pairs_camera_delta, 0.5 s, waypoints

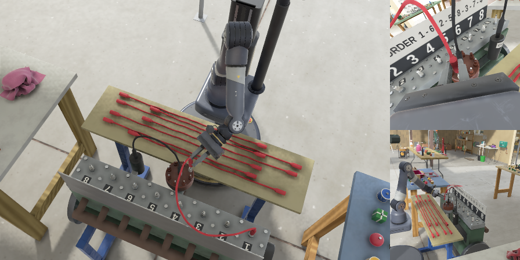R -9 124 1406, -74 67 3, -62 -70 36, 17. Base. Camera 1419, 4 -50 -87

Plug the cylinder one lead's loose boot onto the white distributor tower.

position x=+0 y=+4 z=+6 rotation rx=-1.1 ry=-0.8 rz=+0.5 grip=-17 | base forward=+0 left=+0 turn_left=+0.0
